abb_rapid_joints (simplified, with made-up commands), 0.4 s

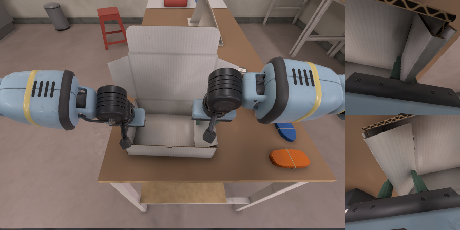R joints 116 32 -95 112 65 -83 85, 514 -113 65, 31 -2 -95, 6 100 0, 45. L joints 122 35 -111 111 -119 67 -97, 530 138 19, 36 -2 -93, 4 100 0, 10. Torso joints 352. Base. Head 0 52. Camera 207 0 486, 62 0 -78, 0 -100 0
T_ROB_R: MoveAbsJ [115.8,32.4,-94.7,112.1,65.1,-83.1,85.4], v10, fine, tool0;
T_ROB_R: g_MoveTo 45.4;
T_ROB_L: MoveAbsJ [121.9,34.5,-110.8,110.8,-118.8,66.6,-96.8], v10, fine, tool0;
T_ROB_L: g_MoveTo 9.5;
Set_torso [351.6];
Set_base [0.0,0.0,0.0];
Set_head [-0.1,51.6];

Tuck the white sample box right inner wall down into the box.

T_ROB_R: MoveAbsJ [114.9,32.7,-95.7,113.5,59.9,-82.0,87.5], v20, fine, tool0;
T_ROB_R: g_MoveTo 44.9;
T_ROB_L: MoveAbsJ [121.1,34.4,-111.4,111.0,-121.4,66.0,-95.3], v20, fine, tool0;
T_ROB_L: g_MoveTo 8.8;
Set_base [0.0,-0.1,0.0];
Set_head [-0.1,51.7];
